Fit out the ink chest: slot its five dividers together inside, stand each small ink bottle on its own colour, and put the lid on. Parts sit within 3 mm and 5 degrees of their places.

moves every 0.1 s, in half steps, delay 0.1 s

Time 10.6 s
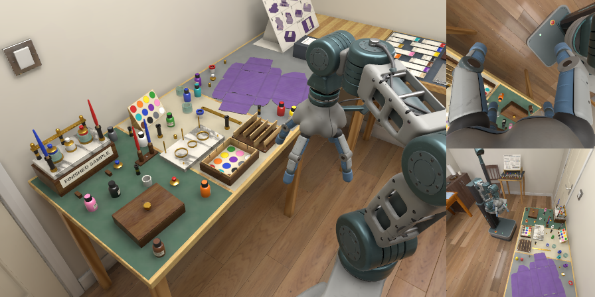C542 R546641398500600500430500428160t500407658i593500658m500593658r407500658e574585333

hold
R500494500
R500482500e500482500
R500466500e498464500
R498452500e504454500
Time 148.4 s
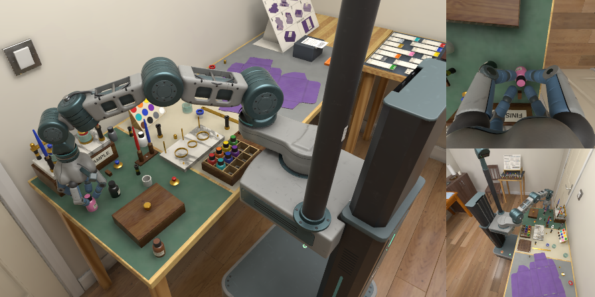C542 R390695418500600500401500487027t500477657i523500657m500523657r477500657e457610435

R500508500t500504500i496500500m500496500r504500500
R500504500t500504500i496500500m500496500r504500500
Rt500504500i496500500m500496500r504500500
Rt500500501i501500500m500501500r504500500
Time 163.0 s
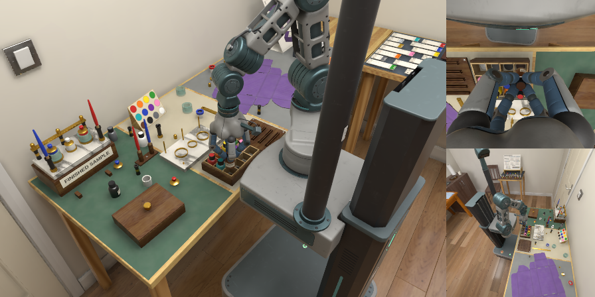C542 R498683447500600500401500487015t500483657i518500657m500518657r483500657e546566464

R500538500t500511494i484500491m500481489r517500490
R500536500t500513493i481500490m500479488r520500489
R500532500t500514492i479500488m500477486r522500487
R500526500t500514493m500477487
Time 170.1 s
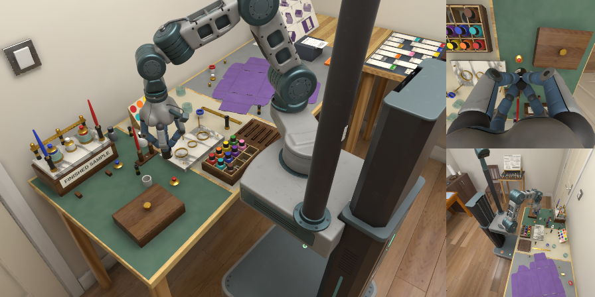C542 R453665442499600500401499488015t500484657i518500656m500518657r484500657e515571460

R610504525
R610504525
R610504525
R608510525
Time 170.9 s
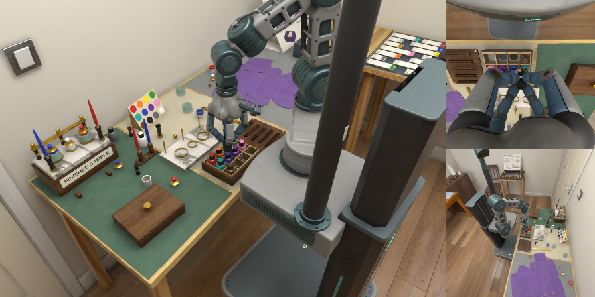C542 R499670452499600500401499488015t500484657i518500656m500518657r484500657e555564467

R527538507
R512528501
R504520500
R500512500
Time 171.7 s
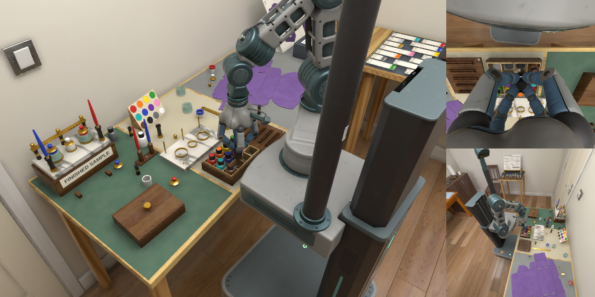C542 R504679454500600500401500488015t500484657i518500656m500518657r484500657e556565465

hold
R500506502
R498514504
R498526502
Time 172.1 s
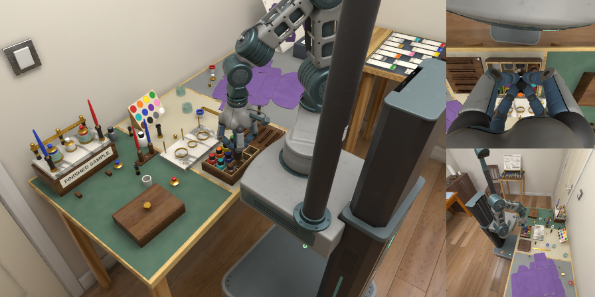C542 R504680454500600500401500488015t500484657i518500656m500518657r484500657e555565465

R500532500i479501488m501477487r520501488
R500536500i479501488m501477487r520501488
R500538500i479501488m501477487r520501488
R500536500i479501488m501477487r520501488
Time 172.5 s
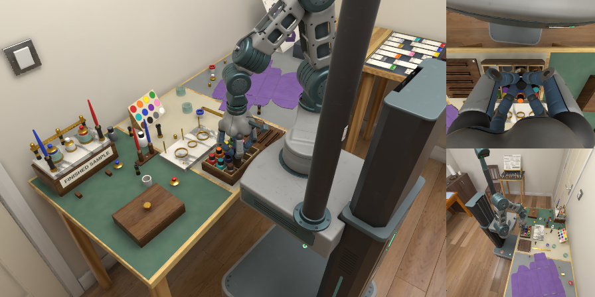C542 R503687454500600500401500488015t500484657i518500656m500518657r484500657e549566464

R500532500i479501488m501477487r520501488
R500526500i479501488m501477487r520501488e483512490
R502520500i479501488m501477487r520501488e491512489
R502512500i479501488m501477487r520501488
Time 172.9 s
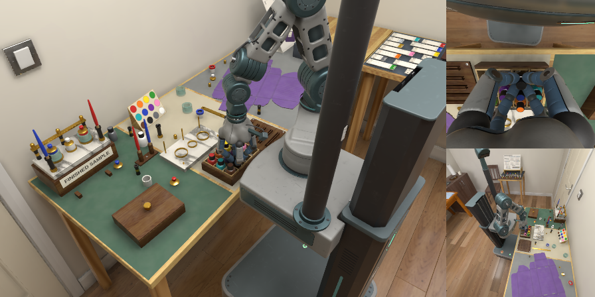C542 R503694454500600500401500488015t500484657i518500656m500518657r484500657e543568463

R500508500t500510496i484501492m501482491r515501492
Rt500503498i495500497m500494497r505500497
R500502500t500499500i501500500m500501500r499500500
Rt500497500i503500500m500503500r497500500
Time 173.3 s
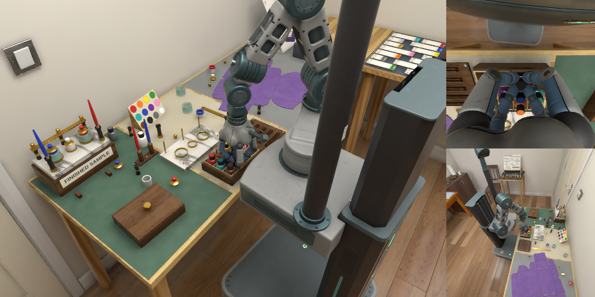C542 R504695454500600500401500488016t500483657i519500657m500518657r483500657e542569462

Rt500496500i504500500m500504500r496500500
hold
Rt500498500r497500500
R500498500t500498500
R500484500m500501500r498500500
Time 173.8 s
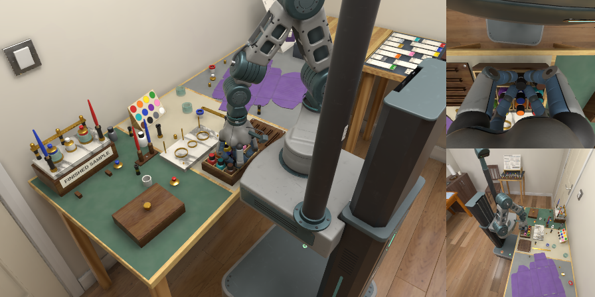C542 R504696454500600500401500488024t500479657i523500657m500522657r479500657e541569462

R500466502i500500501
R498442504
R489426511t500499500
R469426527
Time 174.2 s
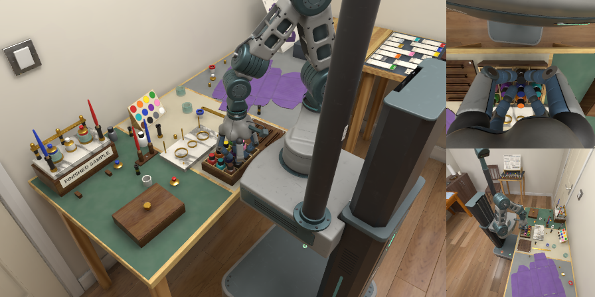C542 R503688455500600500401500488027t500477657i523500657m500523657r477500657e548567463

R447434545502498500500t500498501i502500500m500502500r498500501
R428450559502498502500
R417464566502498502500t500499500
R411478567502496502500r499500500
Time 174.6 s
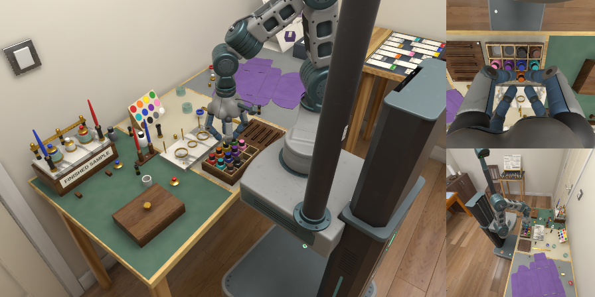C542 R493674463499600500401499487030t500476658i524500658m500524657r476500658e551565466

R407486565504496502500
R403494561504496504500
R402498558e424526520
R400500554502498504500e423530522
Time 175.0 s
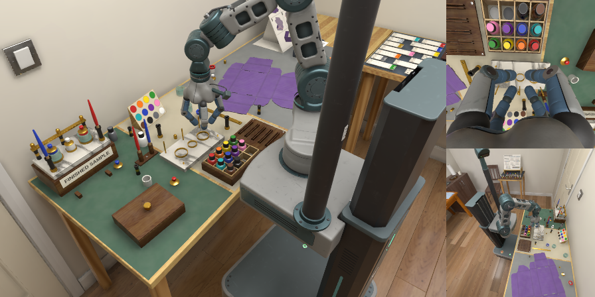C542 R474671477497600501401497484031t500475657i525500658m500525657r475500658e537568471

R398500550504496504500e420534520
R395500544504496504500
R393502539502496504500
R394502537502496504500
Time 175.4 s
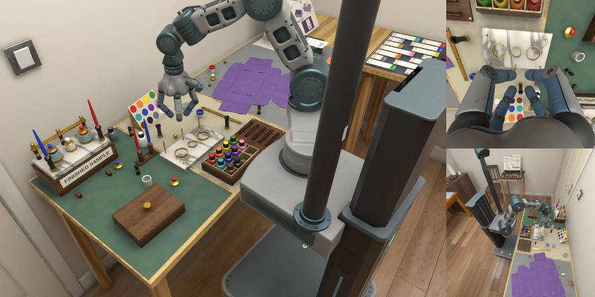C542 R452670488496600502402496482031t500475657i525500658m500525657r475500658e519575475

R392502533504498504500
R388502529503498506500
R387502525503496506500
R389506521
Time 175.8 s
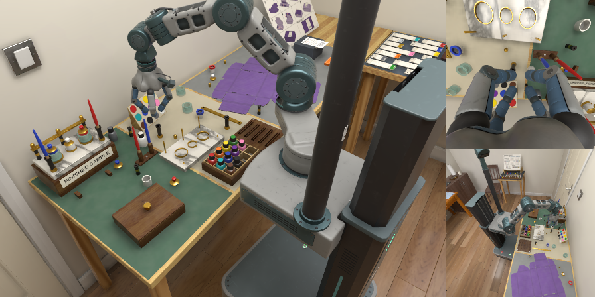C542 R429671496493600503402494479031t500475657i525500658m500525657r475500658e500584479

R388512515504496504500
R388522511
R391530507502496504500
R403544502
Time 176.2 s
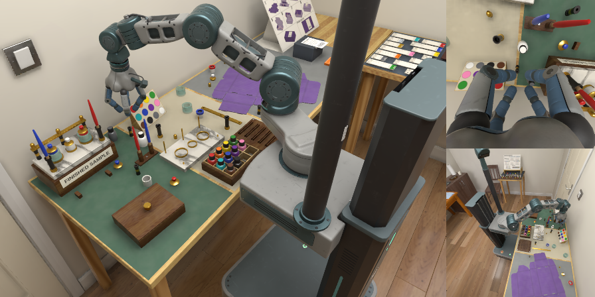C542 R405673500491600504403493477031t500475657i525500658m500525657r475500658e480596479

R422556500504498504500
R448556499
R472548499
R490532501
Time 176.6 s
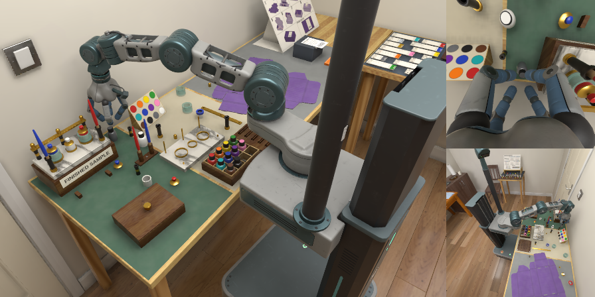C542 R389684500490599504404492475031t500475657i525500658m500525657r475500658e464611476

R496520500e502516502
R498512500500500502500e504512504
R500508500
hold
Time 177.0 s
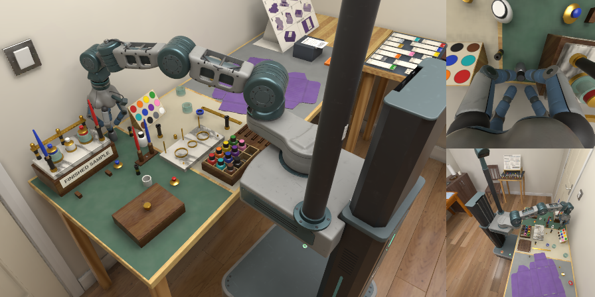C542 R387689500489599505404491475031t500475657i525500658m500525657r475500658e463615476

hold
R500508498
R498518498
R498524500
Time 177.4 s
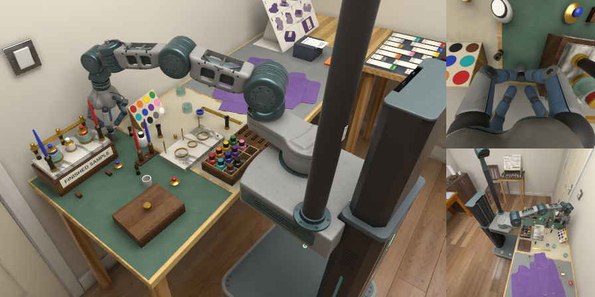C542 R387690500489599505404490475031t500475657i525500658m500525657r475500658e463615477

R498524502t500504500i495500500m500495500r505500500
R498522502
R498516500t500504500i495500500m500495500r505500500
R498508500t500504500i495500500m500495500r505500500
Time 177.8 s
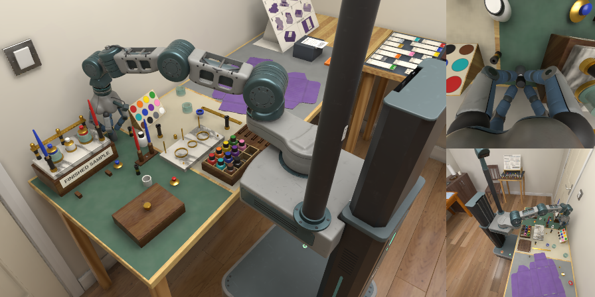C542 R387695500489599505404490475025t500478657i522500658m500522657r478500658e462618477

Rt500504500i495500500m500495500r505500500
Rt500505500i495500500m500495500r506500500
Rt500502499i495500498m500495498r505500498
R500502500t500507496i487500493m500487493r513500493
Rt500512492i479500487m500479487r521500487
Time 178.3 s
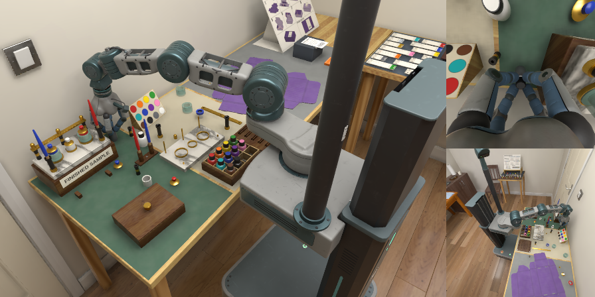C542 R387696500489599505404490475017t500482658i518500659m500518659r482500659e462618477

Rt500514492i477500486m500478486r523500486
Rt500513493i478500487m500478487
R500490500m500479488
R500474500
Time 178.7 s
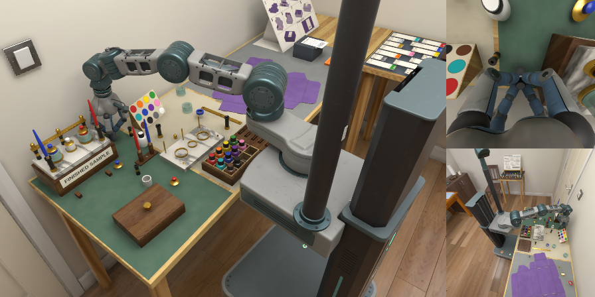C542 R387696500489599505404490475015t500483656i517500657m500517657r483500657e462619477

R502452500
R508428499
R526414497
R551410493
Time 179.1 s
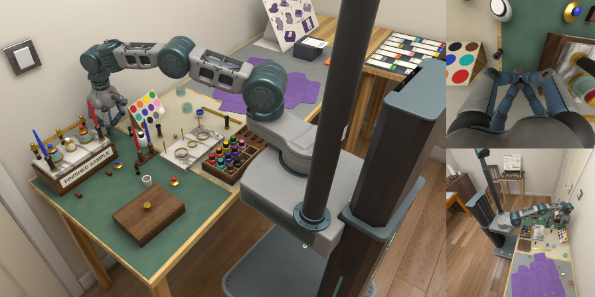C542 R387687500489599505404490475015t500483656i517500657m500517657r483500657e463613476

R575420492500502500500e575422510
R592436487500504498500
R604454484498504498500
R609466479
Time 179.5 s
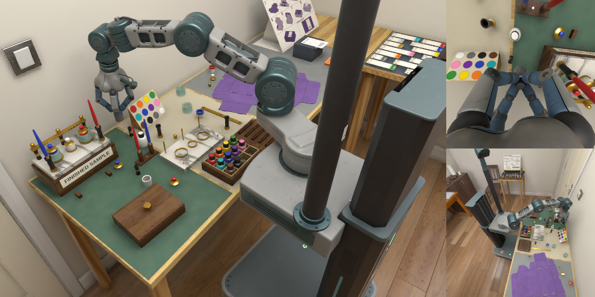C542 R402670498489599506403490476015t500483656i517500657m500517657r483500657e478597477

R611478477498504498500
R611486475
R611492473500504498500
R613496471
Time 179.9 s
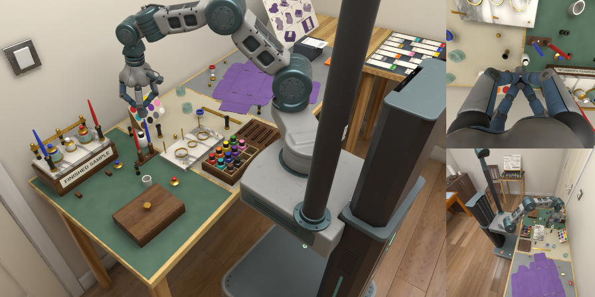C542 R425665494489599506403490479015t500483656i517500657m500517657r483500657e501582477

R614500469498504498500
R612502469
R610504467498502498500
R608504463498504500500
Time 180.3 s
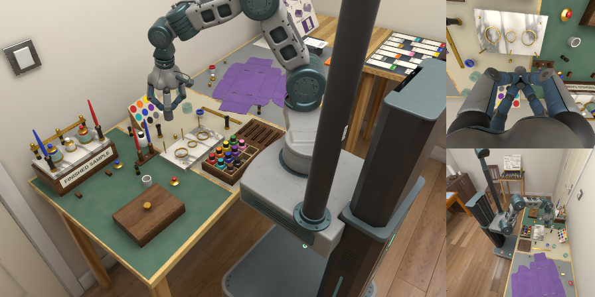C542 R449664487489599506402490481015t500483656i517500657m500517657r483500657e522573473

R607502461
R607502459498504498500e595484479
R607504457
R607504455500504498500
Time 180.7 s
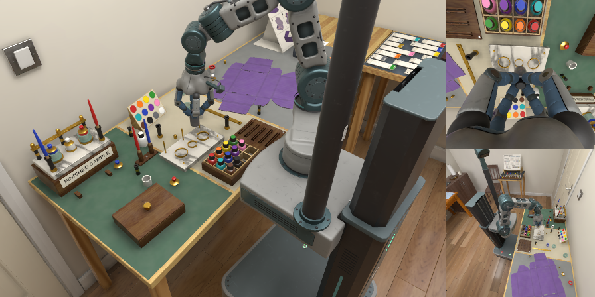C542 R472665479489599506402490484015t500483656i517500657m500517657r483500657e543567469

R603506454
R603510454498504498500
R597518456
R587532457498502498500
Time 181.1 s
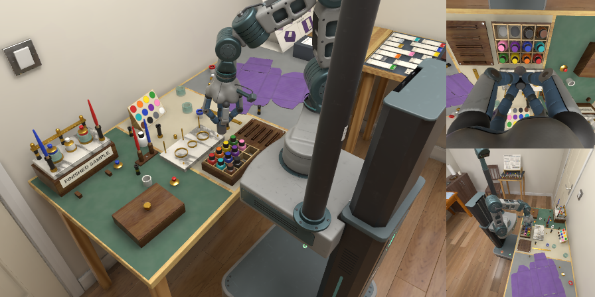C542 R494666469489599507401490486015t500483656i517500657m500517657r483500657e563564466

R566540465
R542542478e505500486
R521536490e490500481
R507526495t500512495i478500487e486502484
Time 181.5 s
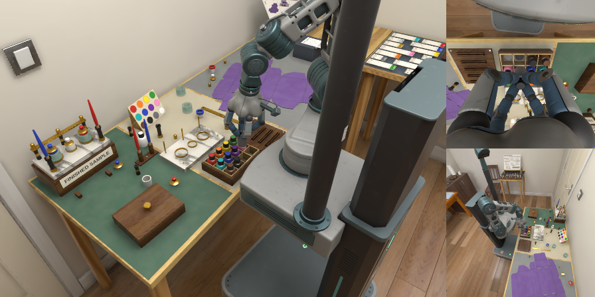C542 R509674462489599506401490487015t500483656i517500657m500517657r483500657e571564464

R500516498500500500500
R498508502
R500504500
hold
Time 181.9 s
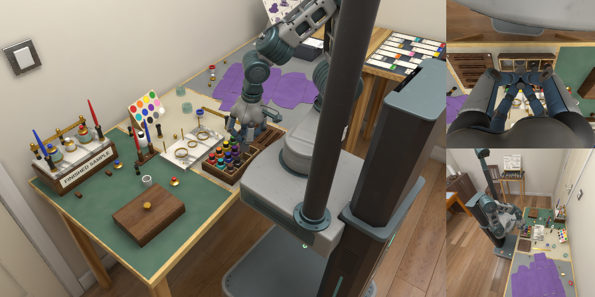C542 R510678462490599506401491488015t500483657i517500657m500517657r483500657e569564462

R500500500
hold
hold
R500506502498502498500
R500514502496502496500
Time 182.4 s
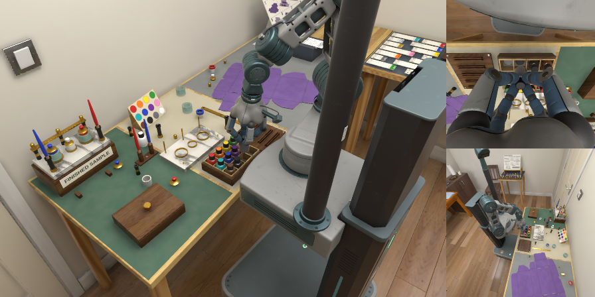C542 R510679462490599506401491488015t500483657i517500657m500517657r483500657e569564462

R498524502498500496500
R500532500
R500536500
R500536500e467508491
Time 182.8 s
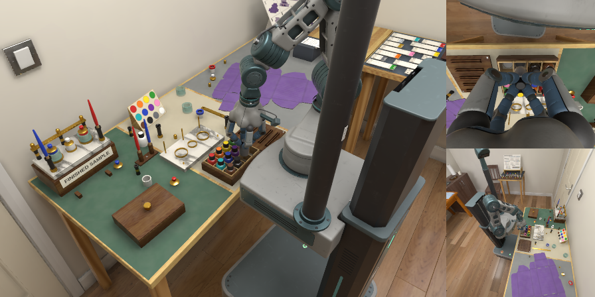C542 R510684462492600505401493488015t500483657i517500657m500517657r483500657e563565462

R500536500e471512487
R500532498e473512491
R500526500e478510496
R500520502
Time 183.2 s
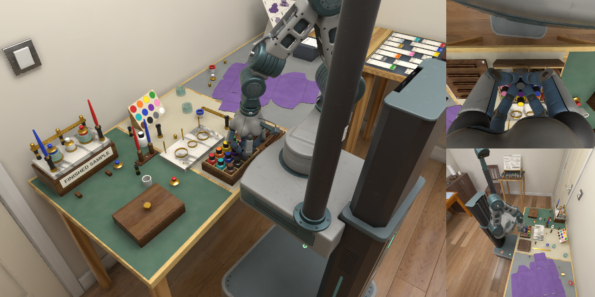C542 R510691462492600505401493488015t500483657i517500657m500517657r483500657e556567460

R502512500
R500506500t500509495i483500490m500484491r517500490
R500504500t500503498i494500497m500494497r506500497
Rt500499500i501500500m500501500r499500500
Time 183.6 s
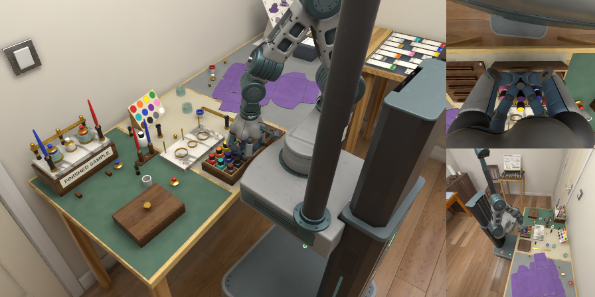C542 R510695462492600505401493488015t500483657i517500657m500517657r483500657e553569460

R500502500t500497500i503500500m500503500r497500500
R500502500t500495500i504500500m500504500r496500500
hold
Rt500498500i503500500r497500500
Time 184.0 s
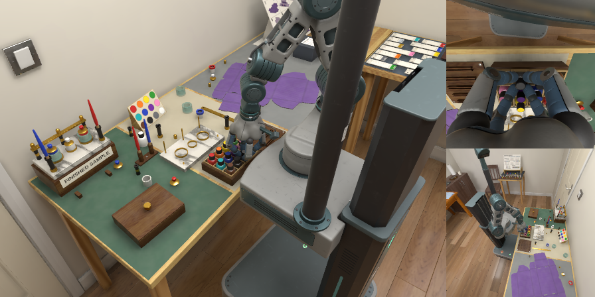C542 R510695462492600505401493488021t500480657i520500657m500520657r480500658e553569460

R500498500m500502500
R500484500t500499501i502500500
R500466500
R494446501
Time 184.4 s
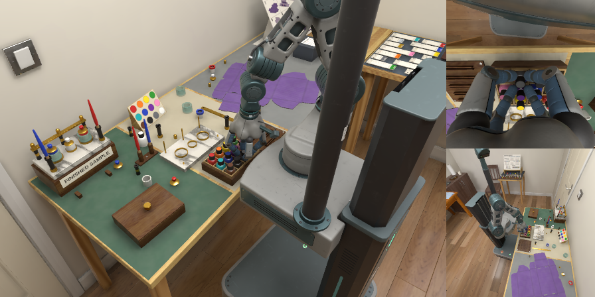C542 R510693462492600505401493488027t500477657i523500657m500523657r477500658e554568460

R483432506500496500500
R456430516500484498500
R429434523500474496500t500499500i501500500m500502500r498500500
R411446529500466496500
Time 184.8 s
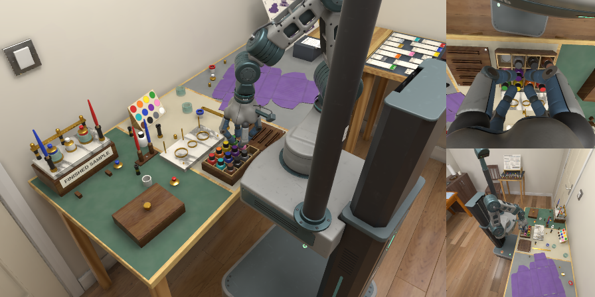C542 R504679464492600505402493481028t500476658i524500658m500523657r477500658e562565462

R402456530500464496500i501500500
R398464532500462496500
R396470532500462498500
R398472534500462498500
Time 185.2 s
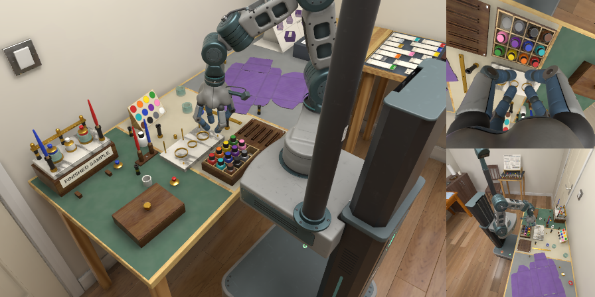C542 R483669470494600502411496455030t500475658i525500658m500525657r475500658e550567467

R398472534500462498500
R396474534500464498500
R396476532500464498500e416530516
R396480534502462498500
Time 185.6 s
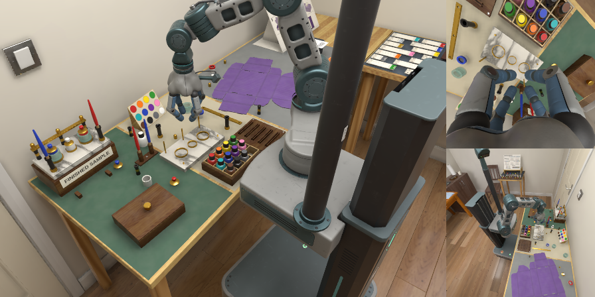C542 R461663478496600500426498432030t500475658i525500658m500525657r475500658e532570471

R398486534502462498500
R394492533500464498500
R396500534500464500500
R398512534500462500500
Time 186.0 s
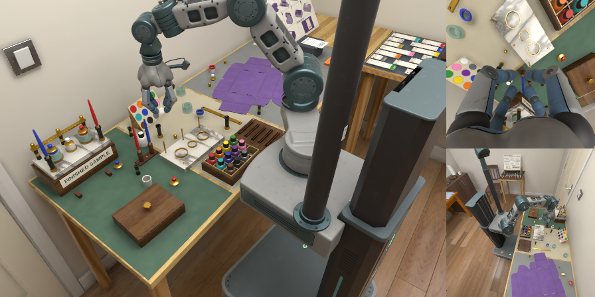C542 R439661485499600500448499415030t500475658i525500658m500525657r475500658e512578475

R402530530502464498500
R417554526502472500500
R438574518502480500500
R467584513502490502500e459550506
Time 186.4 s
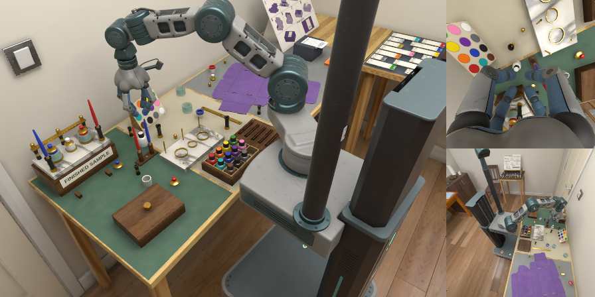C542 R420669491501600499470500405030t500475658i525500658m500525657r475500658e491589478

R485588505e479546506
R498572502e492528503
R500552500500500502500e494520503
R500532498
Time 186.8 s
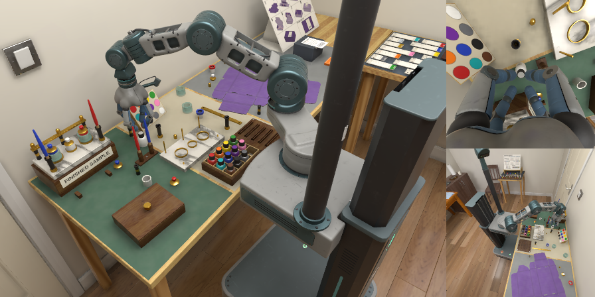C542 R417686492501600500473500404030t500475658i525500658m500525657r475500658e484598479

R500518500
R502510500
R500506500
hold
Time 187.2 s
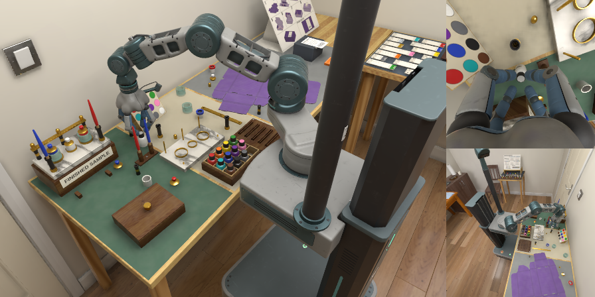C542 R417690492500600500473500404030t500475658i525500658m500525657r475500658e483601479

R500500500
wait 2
R500508500
R502516500
R502522498
R502524498t500506500i495500500m500495500r505500500
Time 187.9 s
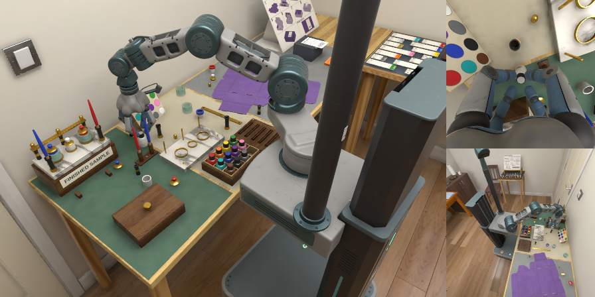C542 R417691492500600500473500404030t500475658i525500658m500525657r475500658e483601479

R500522500
R498516502t500506500i495500500m500495500r505500500
R500510500t500506500i495500500m500495500r505500500
Rt500506500i495500500m500495500r505500500
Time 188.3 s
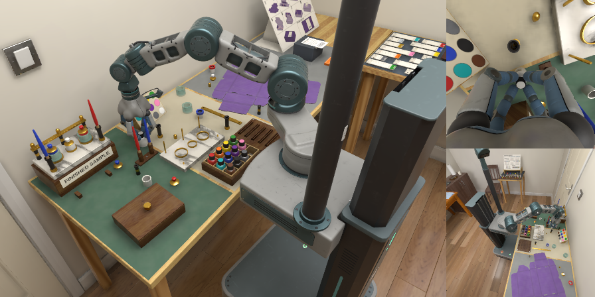C542 R417696492500600500473500404020t500481658i520500658m500521657r479500658e482603479

Rt500501499i499500500m500501500r506500500
Rt500505497i494500497m500494497r506500497
Rt500511494i485500492m500485492r514500492
Rt500515492i479500488m500479488r519500488
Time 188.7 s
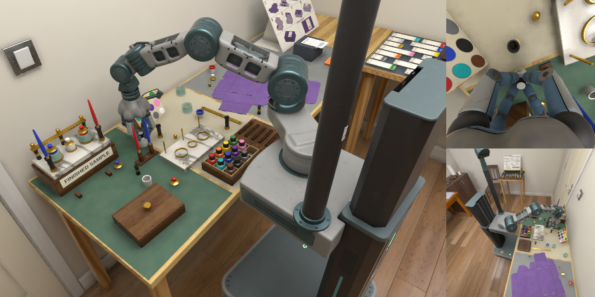C542 R417696492500600500473500404018t500483658i519500658m500520658r482500658e482603479

R500498500m500480489r519500489
R500482500m500480489
R500462500i480500489r519500489
R500438500m500479489r520500489
